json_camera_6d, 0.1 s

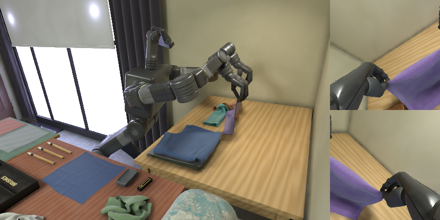R 368 -58 1134, 8 91 40, 91 10 -40, 0, tips 15 50 120, 23 58 126, 3 56 124, -12 50 121, -28 52 109. L 460 -147 1323, 7 92 40, -91 -10 40, 0, tips 17 -47 121, 23 -59 127, 4 -52 124, -12 -49 122, -27 -50 109. Base. Camera 1413, -7 -92 -40
{"right": {"position": [0.368, -0.058, 1.134], "rotation": [0.400, -0.392, 0.828, 0.913, 0.096, -0.396], "gripper": 0.000, "thumb": [0.015, 0.050, 0.120], "index": [0.023, 0.058, 0.126], "middle": [0.003, 0.056, 0.124], "ring": [-0.012, 0.050, 0.121], "little": [-0.028, 0.052, 0.109]}, "left": {"position": [0.460, -0.147, 1.323], "rotation": [-0.402, 0.390, -0.828, -0.913, -0.098, 0.397], "gripper": 0.000, "thumb": [0.017, -0.047, 0.121], "index": [0.023, -0.059, 0.127], "middle": [0.004, -0.052, 0.124], "ring": [-0.012, -0.049, 0.122], "little": [-0.027, -0.050, 0.109]}, "base": [0.000, 0.000, 0.000]}

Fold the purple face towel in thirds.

{"right": {"position": [0.342, -0.071, 1.137], "rotation": [0.424, -0.389, 0.818, 0.903, 0.114, -0.414], "gripper": 0.000, "thumb": [0.021, 0.078, 0.102], "index": [0.019, 0.033, 0.114], "middle": [0.004, 0.046, 0.119], "ring": [-0.012, 0.050, 0.121], "little": [-0.028, 0.052, 0.109]}, "left": {"position": [0.439, -0.159, 1.324], "rotation": [-0.425, 0.387, -0.818, -0.902, -0.108, 0.418], "gripper": 0.000, "thumb": [0.021, -0.079, 0.101], "index": [0.019, -0.031, 0.113], "middle": [0.005, -0.042, 0.119], "ring": [-0.012, -0.049, 0.122], "little": [-0.027, -0.051, 0.109]}, "base": [0.000, 0.000, 0.000]}
